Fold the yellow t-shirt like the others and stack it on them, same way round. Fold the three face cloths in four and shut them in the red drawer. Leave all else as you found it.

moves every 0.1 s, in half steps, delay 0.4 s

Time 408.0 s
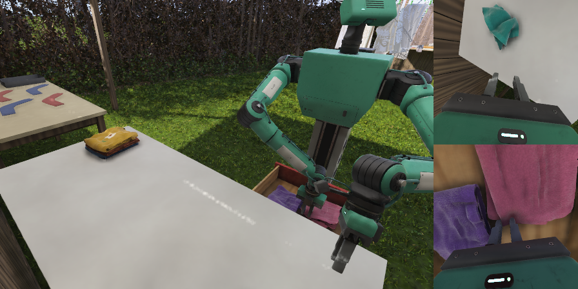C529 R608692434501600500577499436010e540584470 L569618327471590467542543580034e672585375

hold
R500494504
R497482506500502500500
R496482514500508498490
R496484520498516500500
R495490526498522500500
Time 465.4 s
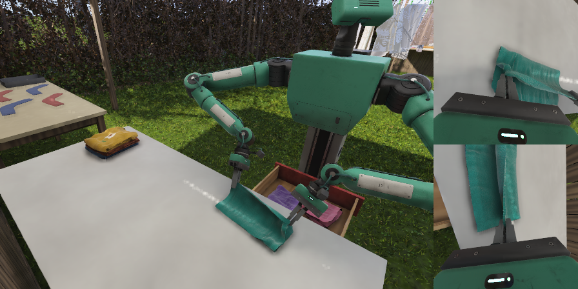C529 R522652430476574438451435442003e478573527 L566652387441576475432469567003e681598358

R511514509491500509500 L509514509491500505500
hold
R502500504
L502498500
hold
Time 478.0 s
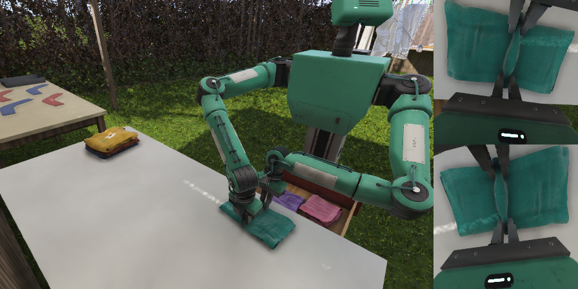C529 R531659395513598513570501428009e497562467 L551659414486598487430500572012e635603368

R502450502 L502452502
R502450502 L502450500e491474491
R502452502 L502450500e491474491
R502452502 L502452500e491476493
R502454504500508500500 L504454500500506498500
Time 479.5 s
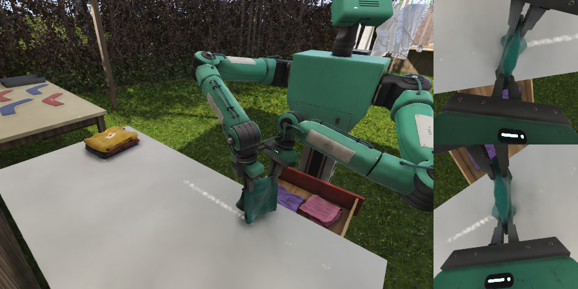C529 R531625399516598510549501413009e491541476 L553625411483598490451500587012e635586360

R508494519500528500500 L511494495500528500500
R510496521500528500500 L513498495498526500500
R511498522500528500500 L513498495498526500500
R510496521500526502500 L510496497500528498500
R510496521500526502500 L510496497500528498500
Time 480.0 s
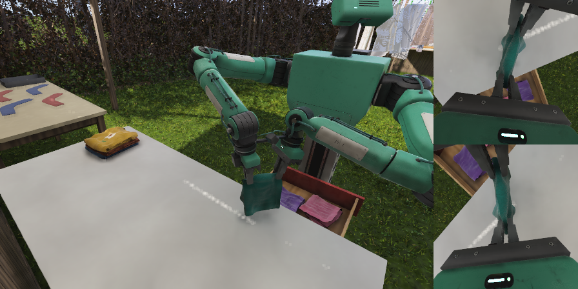C529 R532620404518598505521501402009e488536484 L557620409481598496478500598011e641582357

R510496521500528500500e496490514 L511496495500526500500
R510496521500528500500e496488516 L513496495500526500500
R510496521500528500500e499488512 L512496497500528500500
R510496521500528500500 L512498497500528500500
R511498522500528500500 L512498497500528500500
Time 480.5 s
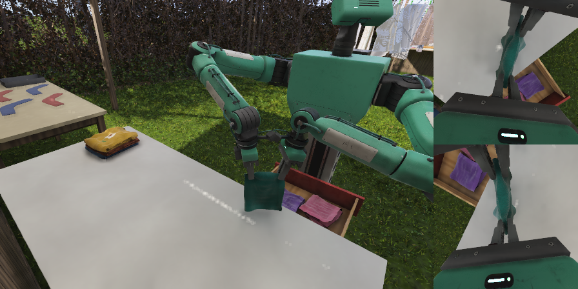C529 R534620409518598500498500400009e487534488 L559619408481598500502501600011e644580355

R515498524502528500500 L510498499500528500500
R517498526502526502500 L510498501500526498500
R517498526500526502500 L512498501498526498500
R519498526500528500500e501484508 L512498501498528500500e507490495
R519498526500528500500 L512498503500528500500
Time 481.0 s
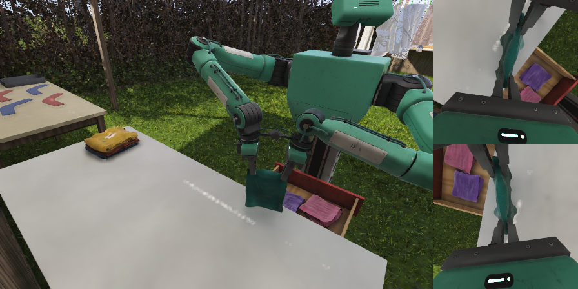C529 R537619414518598495472500404009e485530493 L562619407481598505528500596011e649579354

R517498524502524502500 L510498501500524500500
R513498522502522500500 L510500501500522498500
R510500517500518500500 L508500499498518498500
R508500515502514502500 L506500499498512500500
R503500510502508502500 L506498501
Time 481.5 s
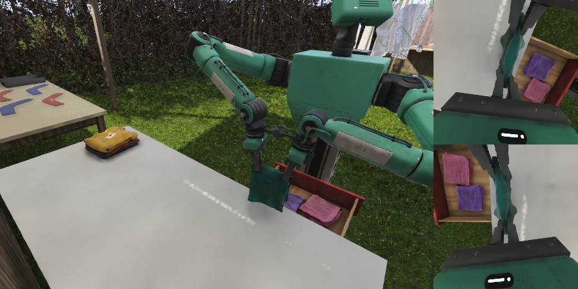C529 R542619420516598490448500415009e486526496 L564619407483598510552500585009e651578353

hold
L504500498498500498500
L504500498
hold
hold
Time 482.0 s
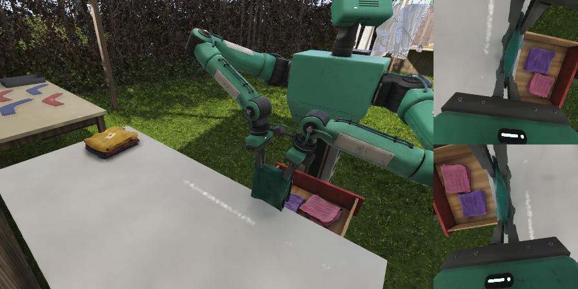C529 R545619424514598488435500424009e486523496 L565619408485598512564501577009e651578352

hold
hold
R505506505 L508506499
R509512505502498500500 L510512501
R508508503 L508508501500500498500
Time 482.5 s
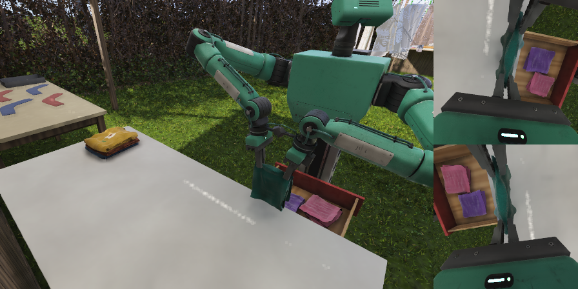C529 R545619424514598488435500424009e486524497 L565619408485598512564500577009e651577352

hold
hold
R500500504 L504500500
hold
hold
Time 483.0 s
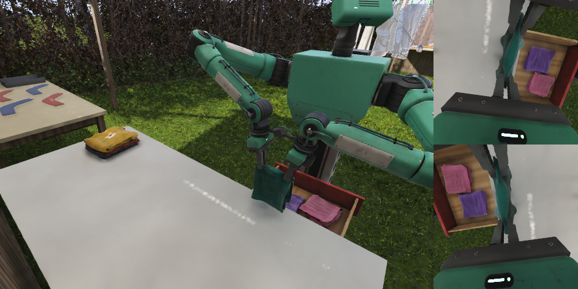C529 R547621424515598488436501423009e486524495 L566621408485598512564500576009e652578352

B492500500
B477500500
B462501500
B454501499
B453501499
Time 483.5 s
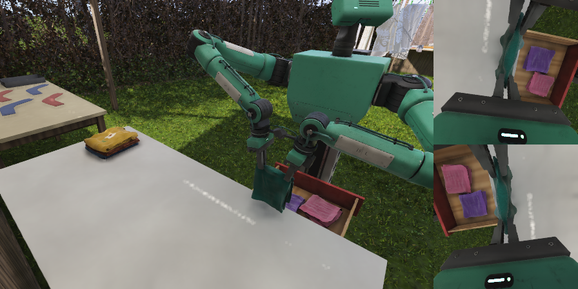C529 R547621424515598488436501423009e486524495 L566621408486598512565500576009e652578352

B460500500
B473500500
hold
hold
hold
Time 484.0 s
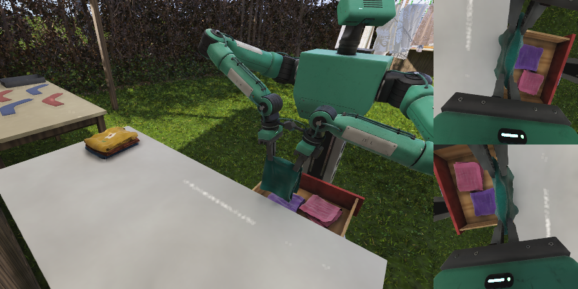C529 R560620440514598488436500423009e499524510 L579620424485598512565500576009e665578367

hold
hold
hold
hold
hold
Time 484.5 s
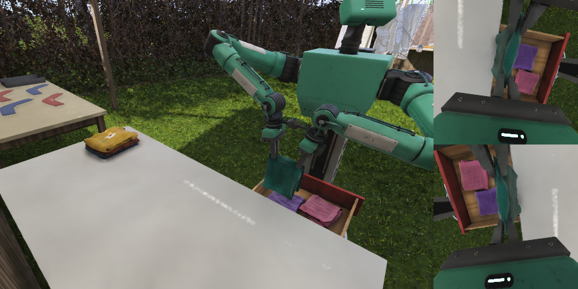C529 R563621443515598489436501423009e503525515 L582621427486598513565499576009e669579372

hold
hold
R502498502500500500500 L502498502500500500500
R502498502 L502498502
hold
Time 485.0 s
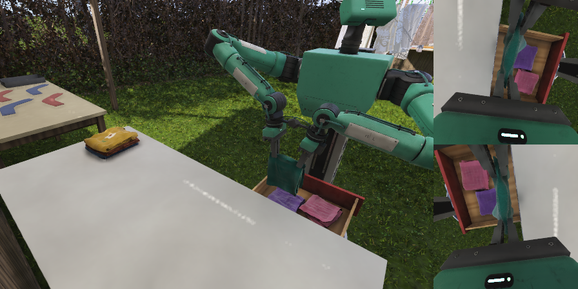C529 R564621444515598488436501423009e504525515 L583621428486598512565500576009e669578373

hold
hold
hold
hold
hold
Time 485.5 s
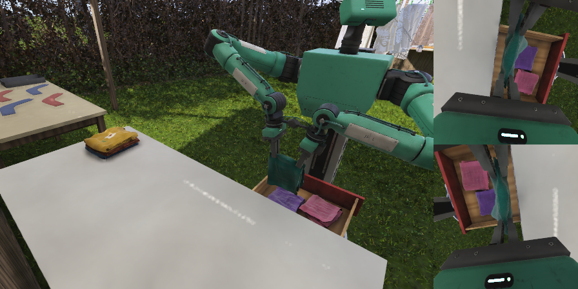C529 R564621444515598488436501423009e503525515 L583621428486598513565500576009e669579373

hold
hold
hold
hold
hold
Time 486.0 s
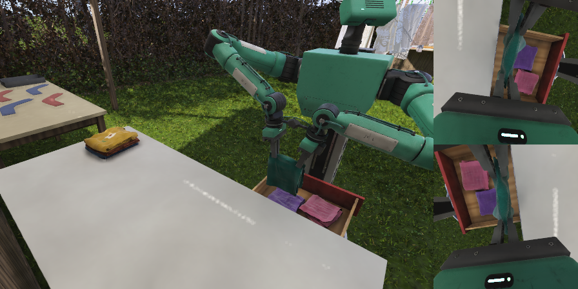C529 R564621444515598488436501423009e503525515 L583621428486598513565500576009e669579373

hold
hold
hold
hold
hold
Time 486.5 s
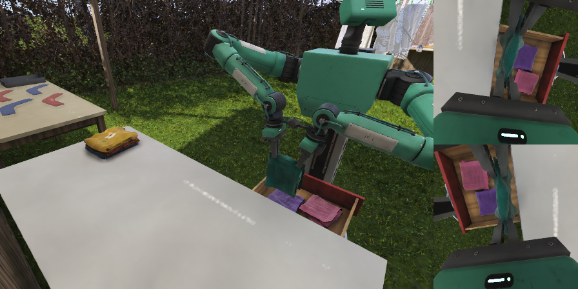C529 R564621444515598488436501423009e503525515 L583621428486598513565500576009e669579373

hold
hold
hold
hold
hold
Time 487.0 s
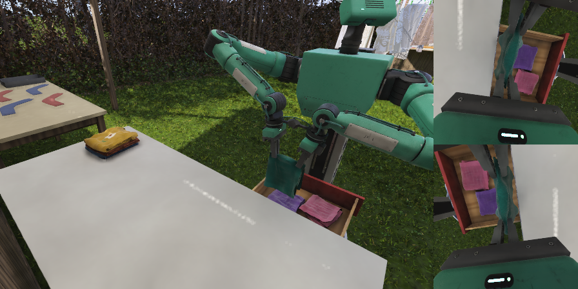C529 R564621444515598488436501423009e503525515 L583621428486598513565500576009e669579373

hold
hold
hold
hold
R502508502 L504508502
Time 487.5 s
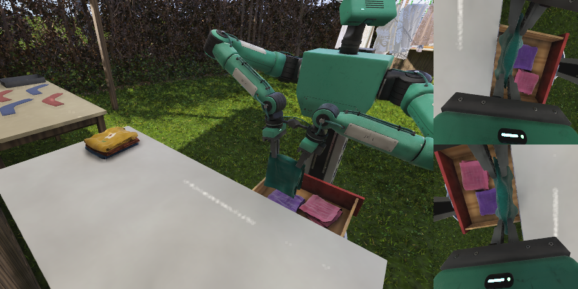C529 R564621444515598488436501423009e503525515 L583621428486598513565500576009e669579373

R504518502498500502500 L504518502498500502500
R504526502 L502526502
R504530502498500502500 L502532504498500502500
R504536502498500504500 L502536504496500502500
R504538502498500504500e502516480 L503536504496500502500
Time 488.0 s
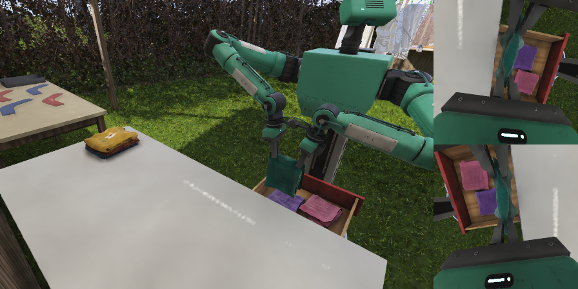C529 R564622444515598488436501423009e503525515 L583622428486598513565500576009e669579373

R506538503496500502500e504518480 L503538504498500504500
R506538503496500503500e500524484 L503538504498500504500
R505538505493500505500e495540491 L503538504493500505500
R504536502489500509500e488550501 L502538504489500509500
R502538504484502512500 L502538504484498512500
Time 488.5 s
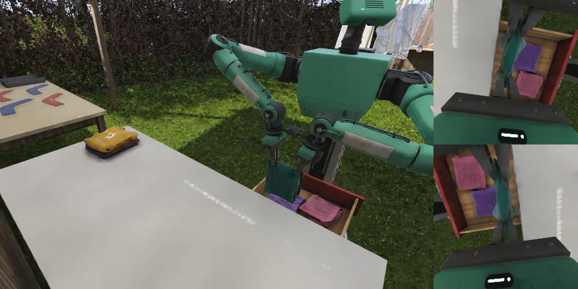C529 R564631444513598486436498423009e504529511 L583631429484598510564503576009e670584374

R502536504482502516500 L502534502480500516500
R503536504480500518500 L503536504480500518500
R504534502480500518500 L503534504480500516500
R504532502482500514500 L503532504482500514500
R503528504484500512500 L504528502484500514500
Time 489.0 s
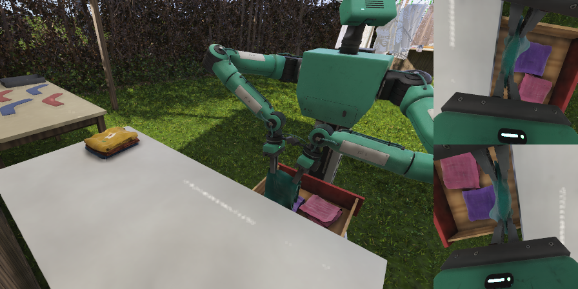C529 R565642445506597478436487424009e502539509 L583642430477597502563513576009e672589375

R503522504487500510500 L504522502487500510500
R504516502489500509500 L502514502489500509500
R502508502493500505500 L502508502
hold
hold
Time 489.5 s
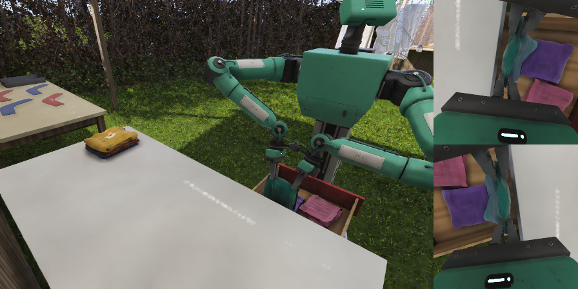C529 R566652445493592462440465428009e502552507 L584652430464592486560535572009e675596378

L502498502
hold
hold
hold
hold
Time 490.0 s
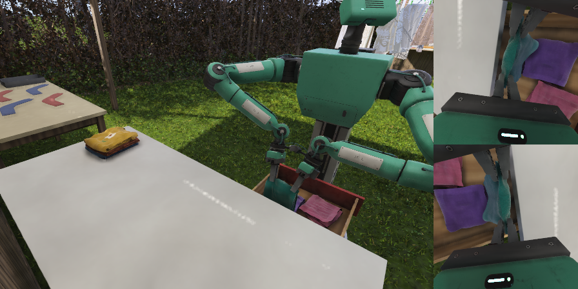C529 R566654446489590457441459430008e502557506 L584654431460590481559541570009e675598379

hold
hold
hold
hold
hold
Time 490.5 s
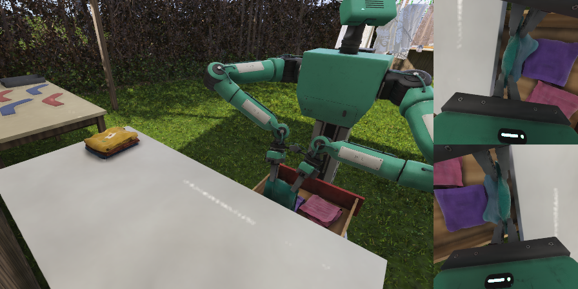C529 R566654446489590457441460430008e502556507 L584654431460590481559540570009e675598379

hold
hold
hold
hold
hold
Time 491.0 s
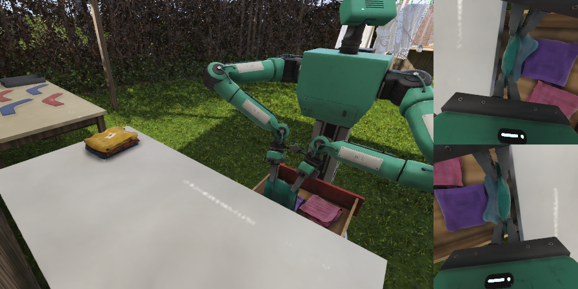C529 R566654446489590457441460430008e502556507 L584654431460590481559540570009e675598379

R498506498498500502500 L498506498498500502500
R494514497496500503500e497524508 L497514496498500504500
R494522497496500503500e496544516 L495522495496500503500
R494524497496500503500e498544514 L496524500496500503500
R503518508496500503500 L505520509495500505500
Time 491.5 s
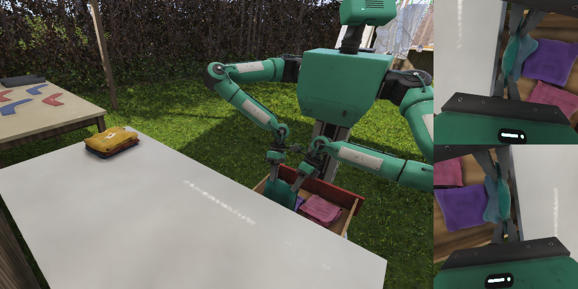C529 R566654445489590457441459430008e502556507 L584654431460590481559541570009e675598379

R516510520496500503500 L516512518
R523504527496500503500 L523504525496500503500
R523500527 L523500529e500508504
R523500527498500502500 L523500529498500502500
R523500527498500504500 L523500527498500502500
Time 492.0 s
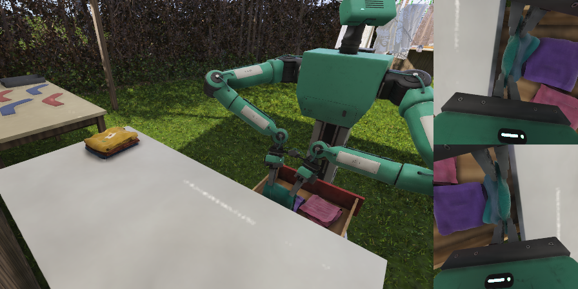C529 R566660447486587454443455432008e502567509 L584660431457587478557545569009e676602381

R523502527498500504500 L523504527498500502500
R523506529 L523506527498500502500
R523508527498500502500e501534510 L523506527498500502500
R523508527e502546520 L523508527498500502500
R521508527498500502500 L521510527
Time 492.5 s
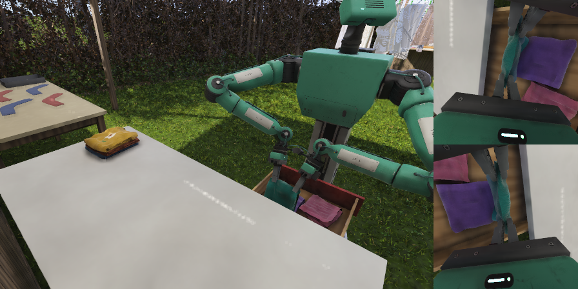C529 R571661453484586452444452433008e503571509 L590661438455586476556548567009e677605382

R521510527 L521510527498500502500
R521514525 L521514525
R521516525 L521516525
R521518525500500498500 L519520524500500498500e499512508
R519520522e508536515 L519522522
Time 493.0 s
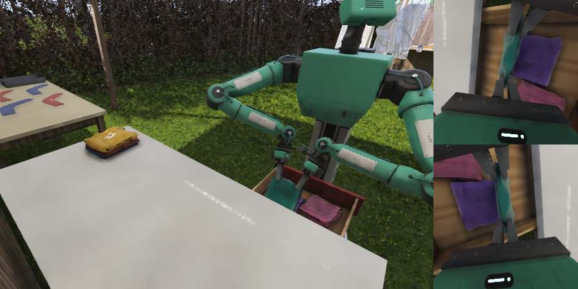C529 R577663460483585450445450433008e504581512 L595663445454585475556549567009e677610385

R517522522e507546529 L518522520
R517522522502500500500e507540523 L520522521502500498500
R517522522502500498500e509526511 L518522520
R516524518502500496500 L516524518504500498500
R514528518504500497500 L516528520504500497500
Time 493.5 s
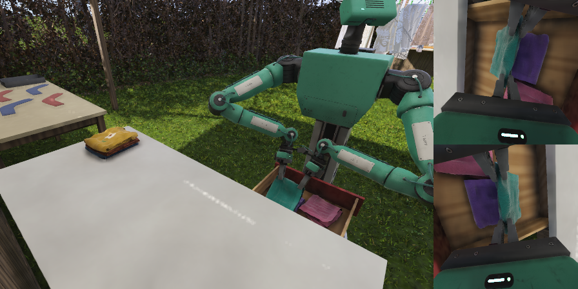C529 R583669467484586451444451433008e507593515 L601669452454585475556549567009e678616389

R514528518504500497500 L516528518504500497500
R514524518504500497500e508526519 L514526516504500497500
R512522516504500497500e506532531 L512522514504500497500
R511518511e505524525 L511518511
R507514509502500498500 L507514509502500498500
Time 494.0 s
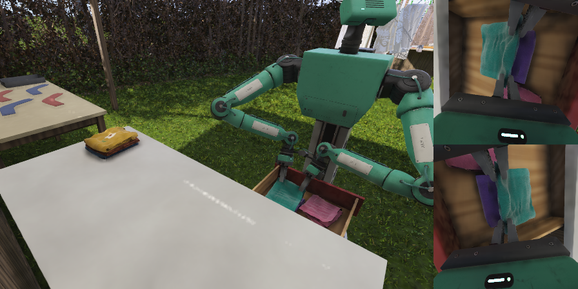C529 R587676472486587454443454432008e509598517 L605676457457587478557546568009e680619392

R505506507 L505506505
hold
hold
hold
hold
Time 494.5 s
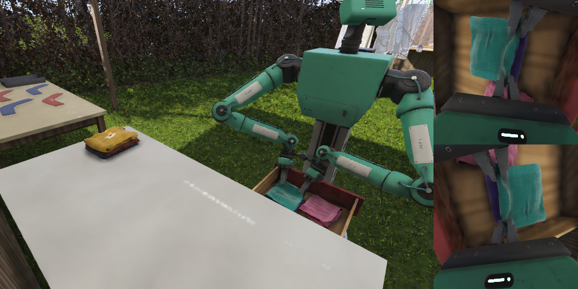C529 R589681475488589456442458430008e511604522 L608681460459589481558542570009e682621394

hold
R500498500500500500526 L500500502500500500526
hold
L502498500
R502500502 L502498500
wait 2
R502492504 L504494502
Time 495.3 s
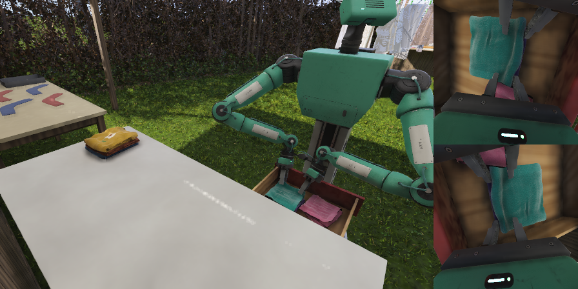C529 R589681475488589456442458430034e511605522 L608682460459589481558542570035e682621394

R503482508 L507484505
R505472513 L513470508
R506462517 L517460510
R508452521 L519452510e495492491
R506442521e490482497 L519444508e491490491
R504440519e491480493 L517440508e491492493
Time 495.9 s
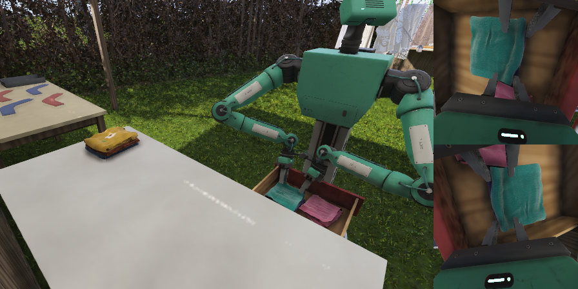C529 R590680476488589456442458430034e510604522 L608680460459589481558542570035e682621394

R505444513e493482495 L513444508e489492495
R505454509e495486495 L509454505
R503468504e497490494 L505466505
R502482502 L504480502
L502490500
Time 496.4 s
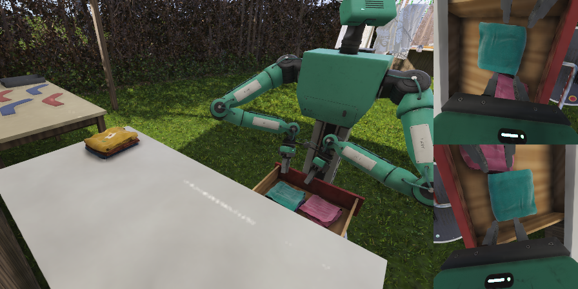C529 R591666481488589456442458430034e508601523 L613666462459589481558542570035e681619392

hold
hold
hold
hold
R502498500 B496500500
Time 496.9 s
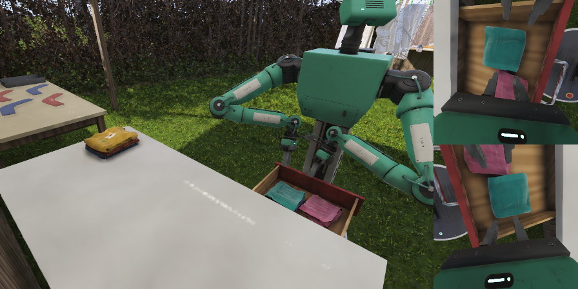C529 R591659482488589456442458430034e507599522 L614658463459589481558542570035e679618391

B486500500
L503498504 B473500500
B459500499
B449500499
B443500500
B441500500
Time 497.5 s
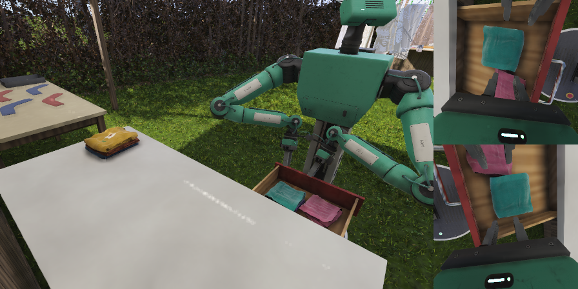C529 R593659484488589457442458430034e509599523 L616659465459589481558542570035e681618393

B443500499
B450500499
B459500500
B471500500
B485500500
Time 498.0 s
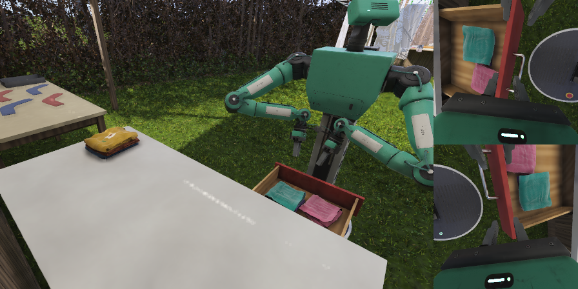C529 R613659507488589456442458430034e527599545 L636658489458589481558542569035e698619414

hold
hold
hold
hold
hold
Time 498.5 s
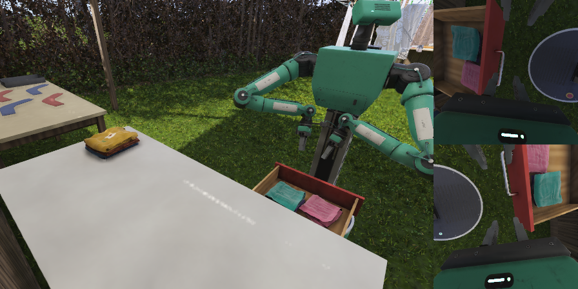C529 R624659520488589456442458431034e540598560 L647658502458589481558542569035e711618429

hold
hold
L500500498500500500466
L497506492494498503500
L492514485487498505500
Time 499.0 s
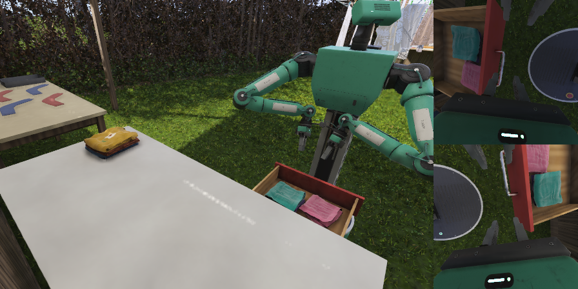C529 R623659520488589456442458431034e540599560 L646658501458589481558542569035e711618429

L487522478483496506500
L482528470479494510500
L480530465477494509500
L482530466475494509500
L480532467477494509500
